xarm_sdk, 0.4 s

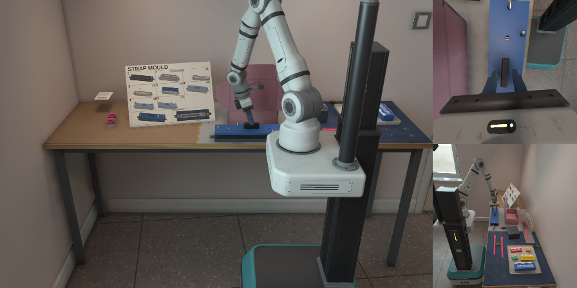R 218 -341 85, -29 -5 -95, -16 99 0, 32. Base. Camera 316 1377 839, 3 -89 -45, -100 -3 -1
arm.set_servo_cartesian([217.8, -341.2, 84.9, -179.8, -17.4, -171.1])
arm.set_gripper_position(246)
base.move(0.0, 0.0, 0.0)

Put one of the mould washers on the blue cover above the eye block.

arm.set_servo_cartesian([225.4, -348.3, 101.5, -179.8, -17.4, -138.3])
arm.set_gripper_position(192)
base.move(-0.1, 0.0, 0.0)
